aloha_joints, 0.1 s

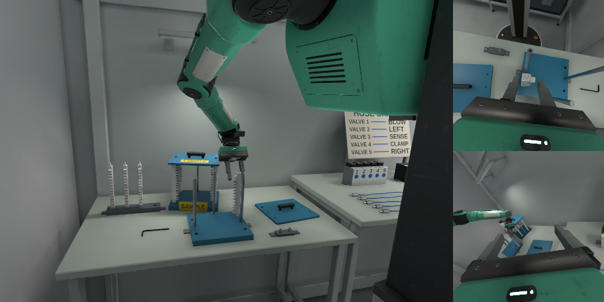R joints -32 20 54 123 -69 70 -44, 354 -470 440, 82 56 -16, 49 -81 -32, 110. L joints 71 1 -114 43 115 -90 -150, 570 45 179, -59 8 -81, 15 99 -1, 41. Torso joints 893. Base. Camera -314 464 499, 90 -38 -22, -38 -92 3
[1.236, 0.021, -1.984, 0.744, 2.001, -1.573, -2.614, 0.37, -0.556, 0.345, 0.949, 2.147, -1.210, 1.218, -0.765, 1.00, 0.893, 0.000, 0.000, 0.000]

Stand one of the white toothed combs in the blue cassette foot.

[1.237, 0.021, -1.986, 0.747, 1.999, -1.571, -2.609, 0.47, -0.556, 0.345, 0.949, 2.147, -1.209, 1.218, -0.764, 1.00, 0.893, 0.000, 0.000, 0.000]
